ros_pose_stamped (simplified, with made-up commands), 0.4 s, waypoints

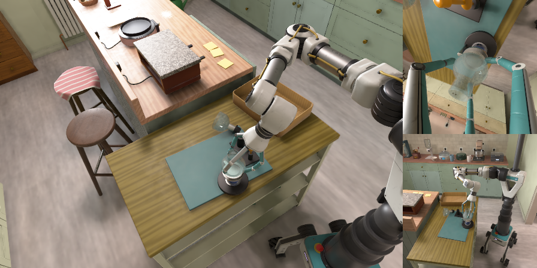R 471 -257 138, 45 -3 -89, -12 99 -10, 81, tips 0 -46 199, 42 25 199, -40 24 199. Base. Camera 566 226 955, 0 -62 -78, -99 11 -9
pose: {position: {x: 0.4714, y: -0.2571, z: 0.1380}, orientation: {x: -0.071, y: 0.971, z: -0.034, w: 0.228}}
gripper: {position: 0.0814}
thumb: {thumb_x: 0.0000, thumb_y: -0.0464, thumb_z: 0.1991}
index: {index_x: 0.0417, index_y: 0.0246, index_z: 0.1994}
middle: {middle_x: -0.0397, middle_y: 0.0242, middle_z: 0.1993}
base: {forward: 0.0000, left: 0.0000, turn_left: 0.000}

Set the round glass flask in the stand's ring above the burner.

pose: {position: {x: 0.4720, y: -0.2569, z: 0.1299}, orientation: {x: -0.071, y: 0.970, z: -0.034, w: 0.228}}
gripper: {position: 0.0666}
thumb: {thumb_x: 0.0000, thumb_y: -0.0318, thumb_z: 0.1976}
index: {index_x: 0.0206, index_y: 0.0133, index_z: 0.1955}
middle: {middle_x: -0.0187, middle_y: 0.0132, middle_z: 0.1953}
base: {forward: 0.0001, left: 0.0001, turn_left: 0.000}
